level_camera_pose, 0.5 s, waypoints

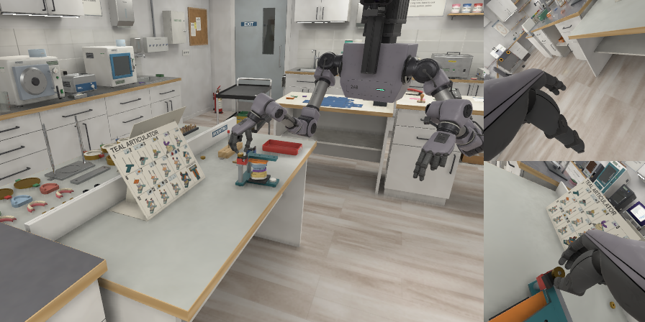R -3 477 1330, -2 100 0, -95 -2 -31, 24, tips 15 27 124, 22 66 125, 5 66 125, -11 40 66, -27 37 59. L 620 436 999, 0 100 0, 76 0 65, 96, tips 15 10 124, 26 -103 125, 5 -104 125, -11 -40 66, -27 -37 59. Base. Camera 650, 0 37 93, 100 0 0
R499619582498600500405498469024t500500500i500500500m500500500r500500500l500500500 L655609500500600500576500565096t500500500i500500500m500500500r500500500l500500500 B500500500

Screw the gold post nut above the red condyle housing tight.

R499619583500600499482499402023m500499500
